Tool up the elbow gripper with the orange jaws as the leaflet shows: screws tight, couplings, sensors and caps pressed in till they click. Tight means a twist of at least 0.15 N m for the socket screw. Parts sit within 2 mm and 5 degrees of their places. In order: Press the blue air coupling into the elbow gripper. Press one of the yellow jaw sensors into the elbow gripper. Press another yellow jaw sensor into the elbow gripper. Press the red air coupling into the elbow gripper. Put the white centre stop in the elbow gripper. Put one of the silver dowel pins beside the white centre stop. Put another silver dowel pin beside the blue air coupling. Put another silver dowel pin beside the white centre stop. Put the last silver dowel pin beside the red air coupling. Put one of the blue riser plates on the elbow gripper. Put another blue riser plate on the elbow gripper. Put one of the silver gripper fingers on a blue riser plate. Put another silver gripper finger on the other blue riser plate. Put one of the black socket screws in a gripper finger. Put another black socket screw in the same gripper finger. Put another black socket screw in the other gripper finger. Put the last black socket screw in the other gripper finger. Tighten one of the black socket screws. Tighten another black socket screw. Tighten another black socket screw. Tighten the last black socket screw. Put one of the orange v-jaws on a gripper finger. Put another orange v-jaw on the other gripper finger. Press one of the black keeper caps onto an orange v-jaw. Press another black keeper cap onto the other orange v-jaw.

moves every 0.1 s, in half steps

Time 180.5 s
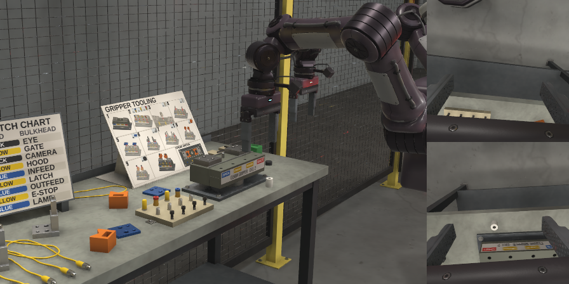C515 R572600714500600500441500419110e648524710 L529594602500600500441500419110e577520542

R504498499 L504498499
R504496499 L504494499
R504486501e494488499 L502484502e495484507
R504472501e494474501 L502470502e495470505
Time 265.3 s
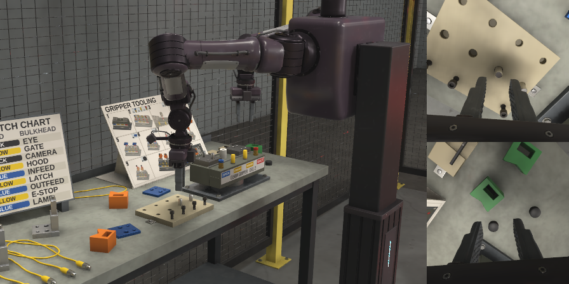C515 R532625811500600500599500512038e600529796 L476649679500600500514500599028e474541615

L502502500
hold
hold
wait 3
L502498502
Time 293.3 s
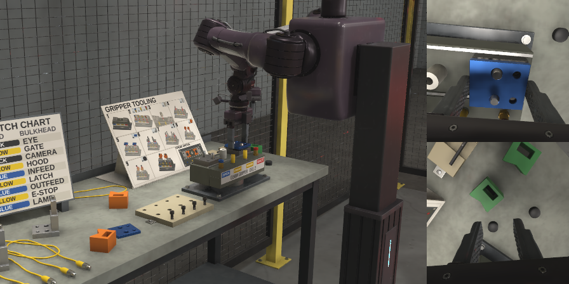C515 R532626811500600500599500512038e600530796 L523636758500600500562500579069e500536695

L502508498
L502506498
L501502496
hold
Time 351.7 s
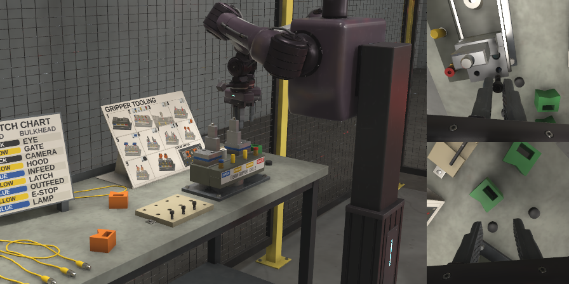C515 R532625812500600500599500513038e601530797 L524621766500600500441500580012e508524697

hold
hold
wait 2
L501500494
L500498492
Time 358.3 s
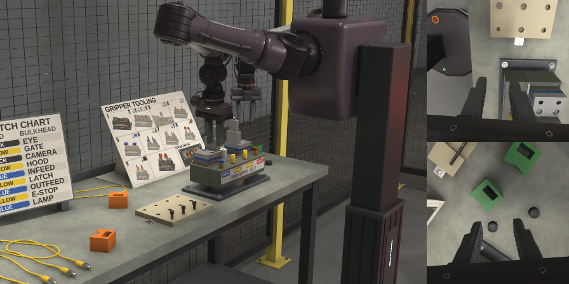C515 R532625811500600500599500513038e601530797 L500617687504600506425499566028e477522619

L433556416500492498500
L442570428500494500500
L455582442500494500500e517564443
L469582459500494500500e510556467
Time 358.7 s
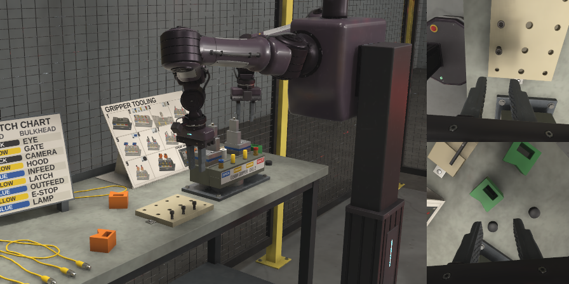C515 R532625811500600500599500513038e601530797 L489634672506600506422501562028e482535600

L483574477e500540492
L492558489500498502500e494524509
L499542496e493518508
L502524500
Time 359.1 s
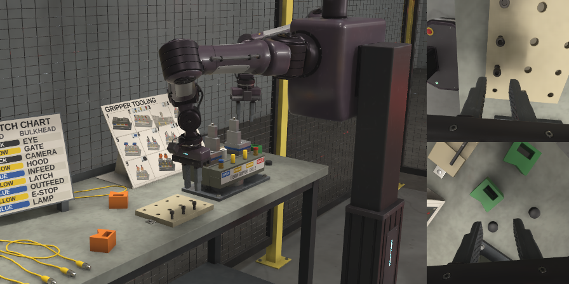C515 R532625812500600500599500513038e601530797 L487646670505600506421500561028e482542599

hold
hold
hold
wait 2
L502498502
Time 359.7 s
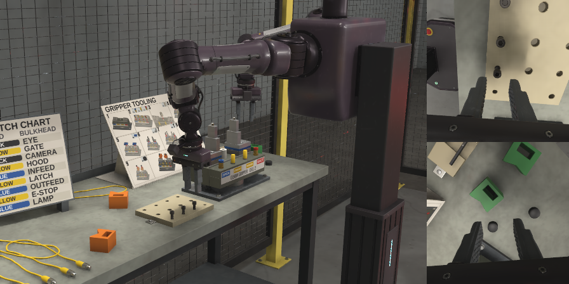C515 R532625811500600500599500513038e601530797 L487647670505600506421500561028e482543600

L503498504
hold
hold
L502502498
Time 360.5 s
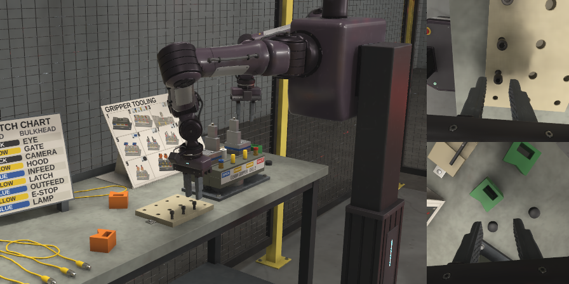C515 R532625811500600500599500513038e601530797 L487652670505600507421500561028e481544601

L504532501
L504522501
L502510500
hold
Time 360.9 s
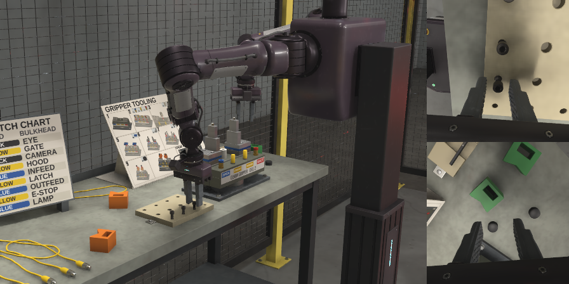C515 R532625811500600500599500513038e601530797 L487658671505600507421500561028e480546604

hold
L502500500500502500472
L502500500
hold
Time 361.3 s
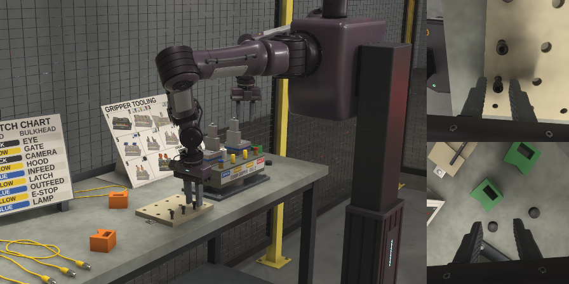C515 R532625811500600500599500513038e601530797 L487658671505600507421500562028e480547604

hold
hold
hold
hold
hold
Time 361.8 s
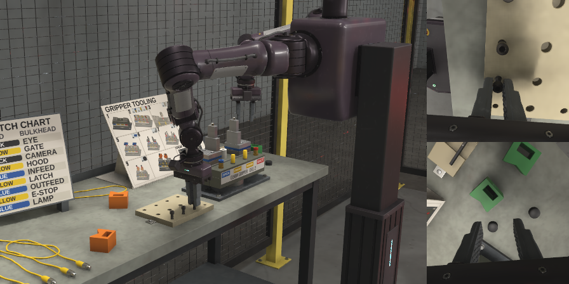C515 R532625811500600500599500513038e601530797 L488658671505600507421500562012e480546604

L502480500
L504458499
L509438506500504500500
L520424516500508500500
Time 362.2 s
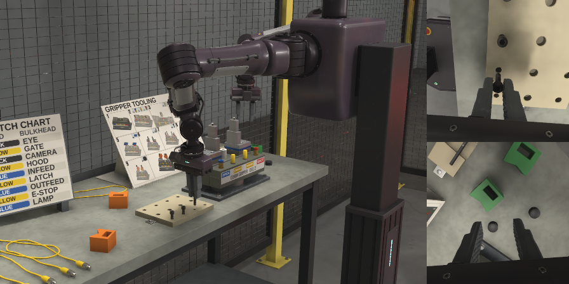C515 R532625811500600500599500513038e601530797 L488650671505600507422499563012e481544601

L536418533500512500500e487472527
L551420551498516498500e475464554
L563430565498518500500
L570442569500520500500
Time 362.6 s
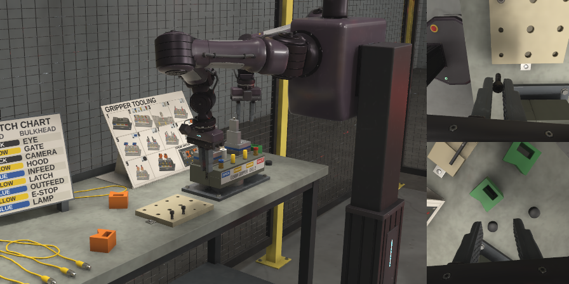C515 R532626811500600500599500513038e600530797 L498633682506600506430500571012e477538611

L574452572500522500500
L575458574500522500500e482472618
L569460577500524500500e492470620
L564460583500524498500e504468618
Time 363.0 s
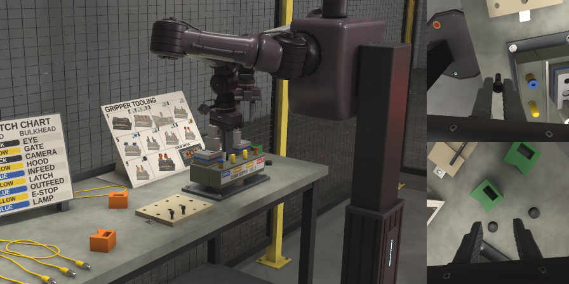C515 R532626812500600500599500513038e601530797 L514623698506600505443500582012e473531635

L557460588500524498500e518454615
L547460590502526500500e530452606
L536460595502526500500e534466595
L529460598502524500500e539476590
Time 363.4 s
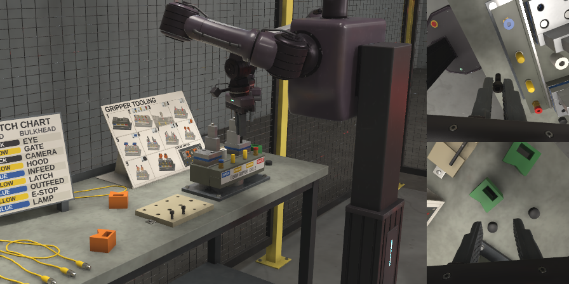C515 R532626812500600500599500513038e601530797 L525614719508600503460500592012e479522659

L521462600502522500500
L515466601502522500500
L511476602502520500500
L511490600502518500500
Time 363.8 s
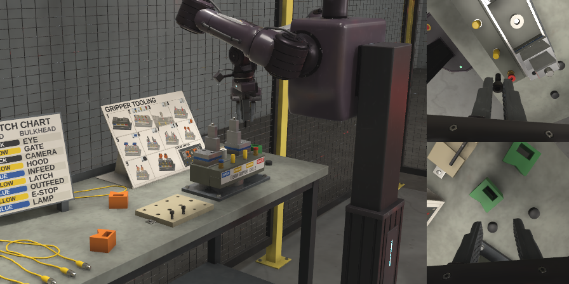C515 R532626812500600500599500513038e601530797 L528607743509600502476500597012e490518677

L510514586500516500500
L506536568500512500500
L503550542502508500500
L500556520502506500500e518530527
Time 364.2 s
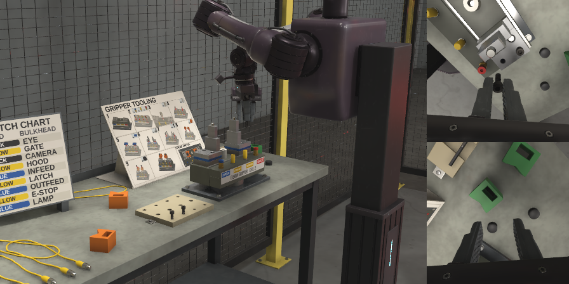C515 R532626812500600500599500513038e601530797 L530614759509600500486501599012e500523691

L499548504502504500500
L500532498
L502516498e499520504
hold
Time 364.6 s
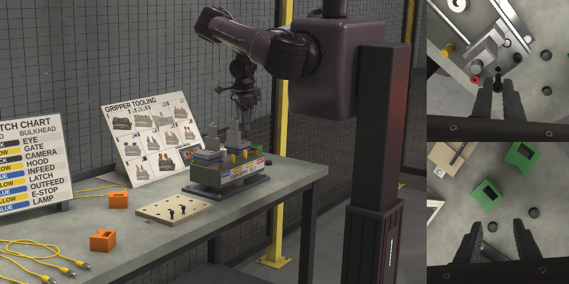C515 R532625812500600500599500513038e601530797 L530622760510600501488500599012e501527693

hold
L499498496500502502500
hold
L501498496500500500500
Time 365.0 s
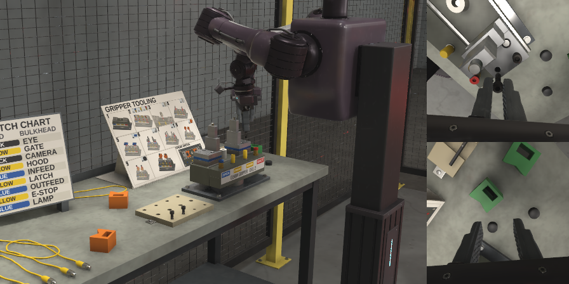C515 R532626812500600500599500513038e601530797 L530622760509600501489500599012e501527693

L499498496
L497500495
L497504495
L499506496
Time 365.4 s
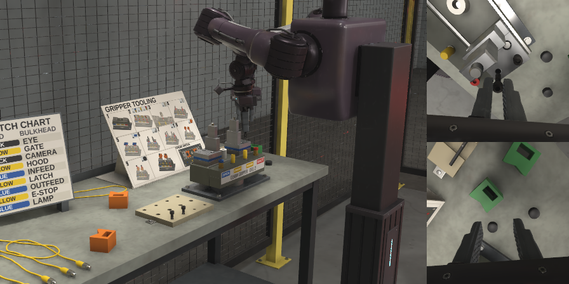C515 R532626812500600500599500513038e601530797 L530623760509600501488500599012e500528692

L499508496
L501510496
L501510496
L499508496
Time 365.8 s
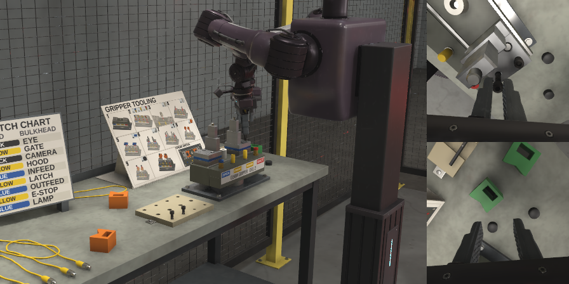C515 R532626812500600500599500513038e601530797 L530625760509600501488500599012e500529693

L499508496
L501510496
L501510496
L502508498
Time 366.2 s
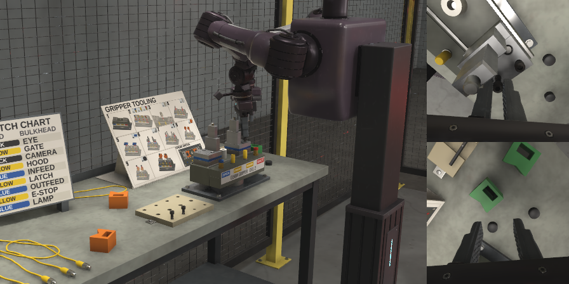C515 R532626812500600500599500513038e601530797 L529627760509600501488500599012e500530693

L502508498
L501510496
L501510496
L500508498
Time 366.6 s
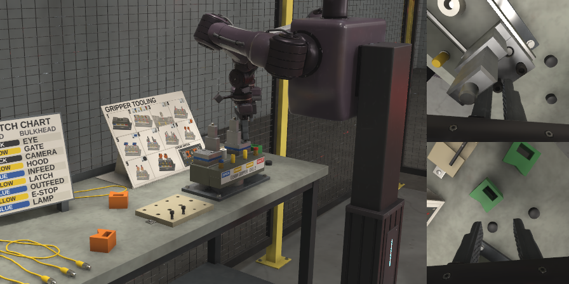C515 R532626812500600500599500513038e601530797 L530630760509600501488500599012e500532694

L500508498
L501508496
hold
L499502496
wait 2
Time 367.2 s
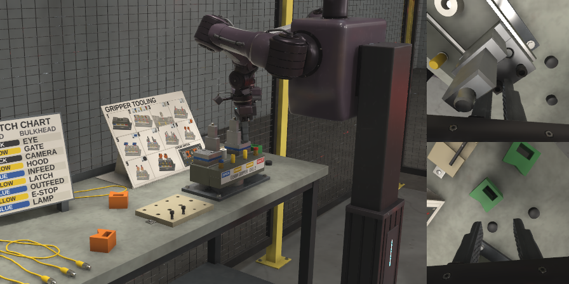C515 R532625812500600500599500513038e601530797 L530631760509600501488500599012e501533694

L499498496
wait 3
L499498496500500500510
L500498498500500500508
hold
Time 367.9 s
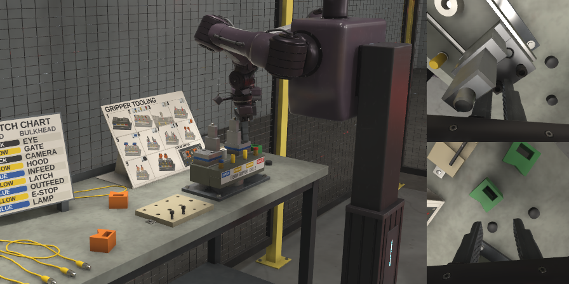C515 R532626812500600500599500513038e601530797 L530631760509600500488501599012e501533694

hold
hold
hold
L503492495500500500508
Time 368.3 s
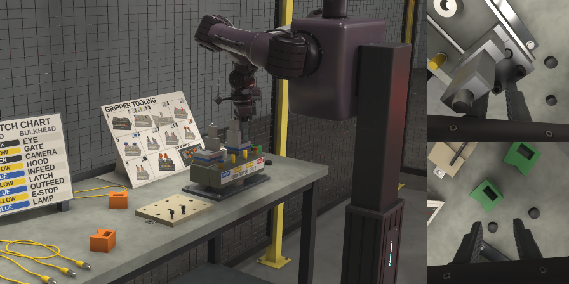C515 R532626812500600500599500513038e601530797 L529631760509600500488501599020e501533694

L503474493
L500452492502500500500
L498424488502498500500
L497408476500496500500
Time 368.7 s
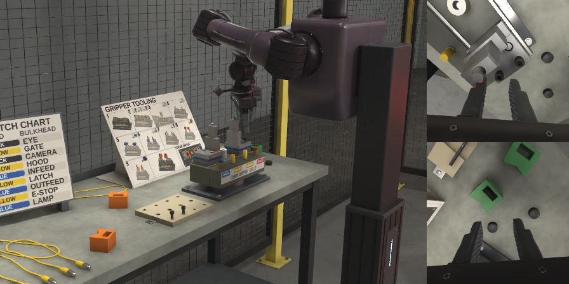C515 R532626812500600500599500513038e601530797 L529621759509600501488500599028e499527691

L495406456500496500500
L490420433500496500500e474436444
L485448407498494500500e464444428
L483478387498494500500e452476418
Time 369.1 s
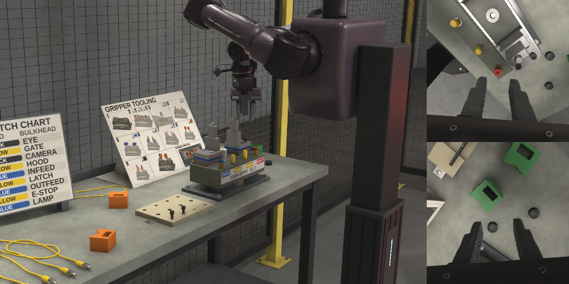C515 R532626812500600500599500513038e601530797 L527604746508600502484500599028e492515678

L481506379500494498500e444504409
L477526378500492498500e450512408
L475538381498492500500e457520411
L470540384498492500500e462526406
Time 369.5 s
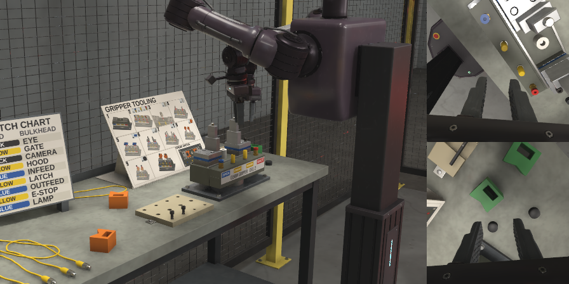C515 R532625812500600500599500513038e601530797 L522607723509600503479499598028e480516657

L462540387498492500500e468528396
L452540389500492500500e478530384
L443540393500492500500e490530382
L436538399498492500500
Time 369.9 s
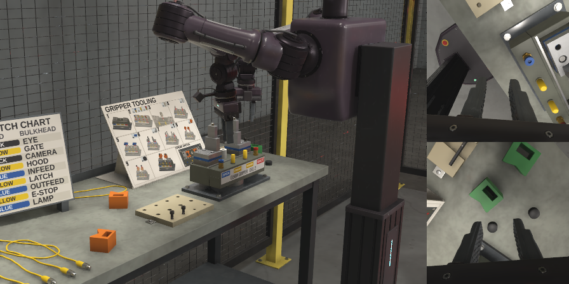C515 R532625812500600500599500513038e601530797 L511617696508600503472499596028e475523631

L427538407498492500500
L424540412500492500500
L423544414500492500500
L424548418498494502500
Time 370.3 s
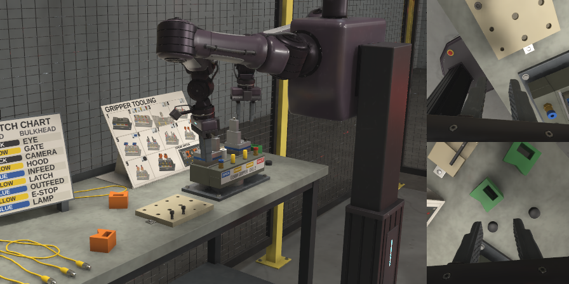C515 R532625812500600500599500513038e601530797 L494627676509600504466500594028e480532605

L429554425498496502500
L440558437500496502500e525540454
L455558452500496502500e515534474
L471552469e503524493
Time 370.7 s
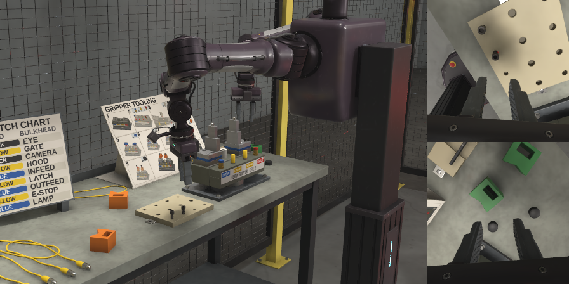C515 R532626811500600500599500513038e601530797 L482638663508600504463500593028e486540593

L485542485500498502500e495516505
L497528495e493512508
L502512500e493506508
L502502500500500500500e493502506
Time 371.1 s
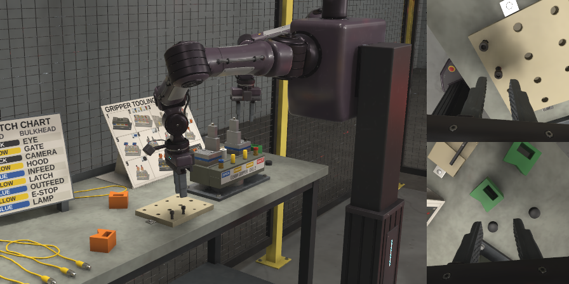C515 R532626811500600500599500513038e601530797 L478647660508600503463500593028e486543593

L502498500e495500505
Le495500505
hold
hold
L504510501
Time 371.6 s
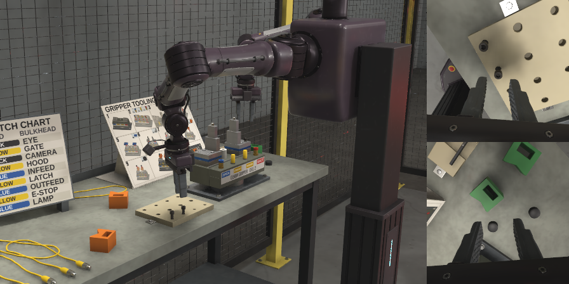C515 R532625811500600500599500513038e601530797 L478647660508600504463500593028e486543593

L507524505
L509534504
L509540502
L506534501
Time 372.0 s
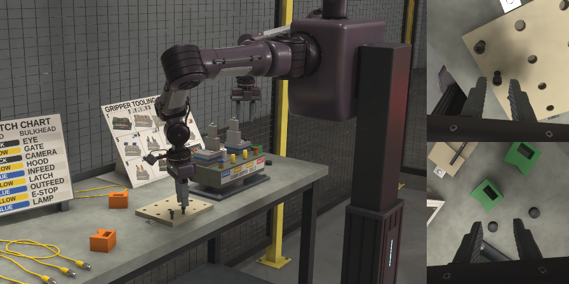C515 R532625811500600500599500513038e601530797 L480655661508600503463500593028e484545597

L504524499
L504514499
L504504499
hold
L502498500500500500472
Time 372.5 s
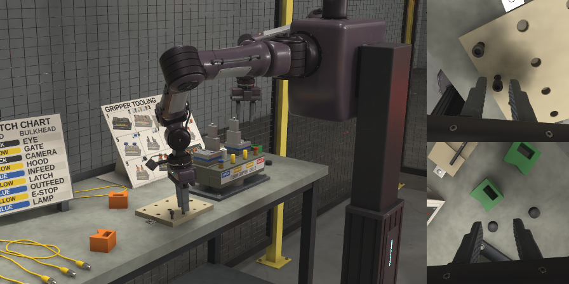C515 R532625811500600500599500513038e601530797 L480658661508600503463500593028e483546598

L502498500
hold
hold
hold
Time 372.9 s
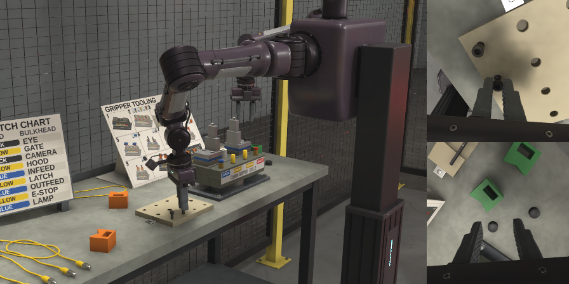C515 R532625811500600500599500513038e601530797 L480658661508600503463500593011e483546598

hold
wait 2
L502480500
L502460502
L504442509500506500500
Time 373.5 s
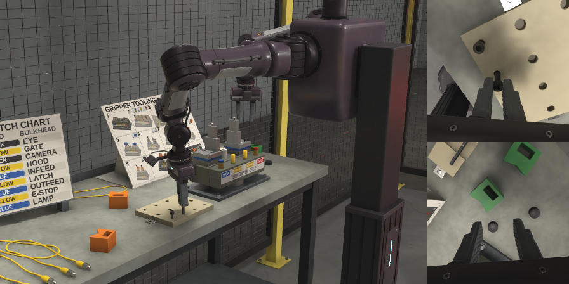C515 R532625811500600500599500513038e601530797 L480653661508600503463500593011e484545596

L505428522500510500500
L509424545498514500500
L512426569498520500500
L516436585500524500500e462470582
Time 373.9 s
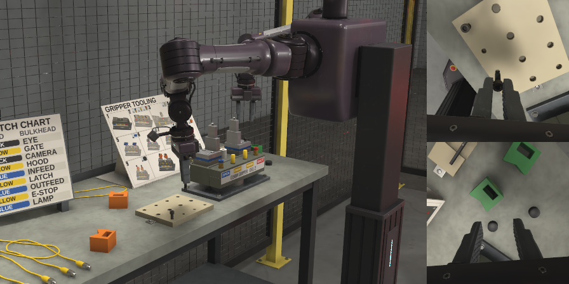C515 R532625811500600500599500513038e601530797 L481637671508600502473500596011e481541601

L517448592500526500500
L518458596500526500500
L519462598500526500500
L519466598502526500500e486458611
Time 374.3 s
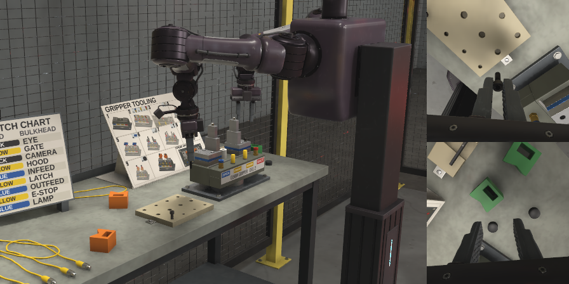C515 R532626812500600500599500513038e601530797 L485628692508600500493501600011e474535622

L517470599502524500500e494460609
L515474593500520500500e501476604
L516478587500518500500
L514484575502514500500
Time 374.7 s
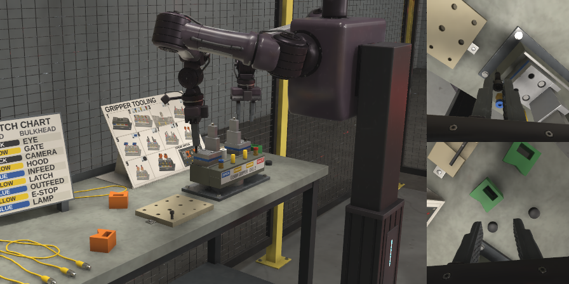C515 R532626812500600500599500513038e601529797 L488622713508600498510501600011e474528645

L512490559502510500500
L508498539
L505504523
L502502510
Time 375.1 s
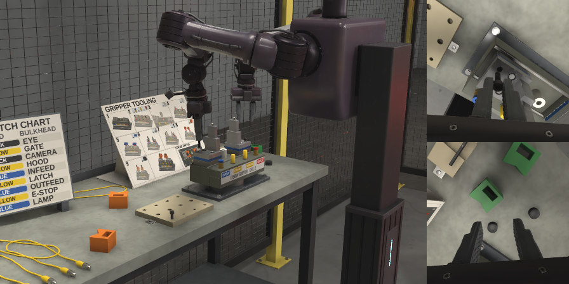C515 R532626812500600500599500513038e601530797 L490621724509600499514500599011e476528655

hold
hold
hold
L502500498
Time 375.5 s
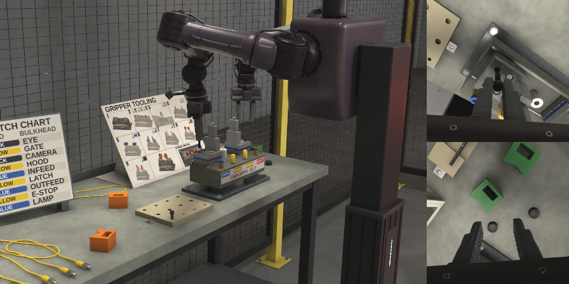C515 R532625812500600500599500513038e601530797 L490621724509600499514500599011e476528655

L502502498
L503506495
L503508493
L501508494
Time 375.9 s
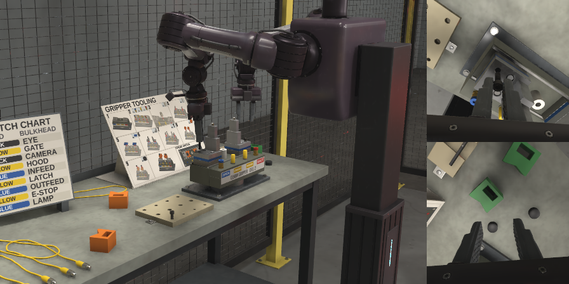C515 R532626812500600500599500513038e601530797 L491623724509600499514500599011e476529655

L501508496
L502510498
L500510498
L500508498
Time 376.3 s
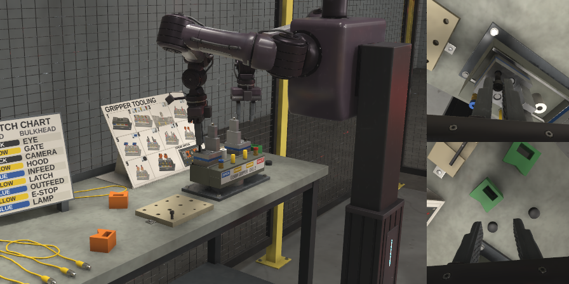C515 R532626812500600500599500513038e601530797 L490625724509600499514500599011e476530655

L502508498
L501508496
L501508496
L502508498
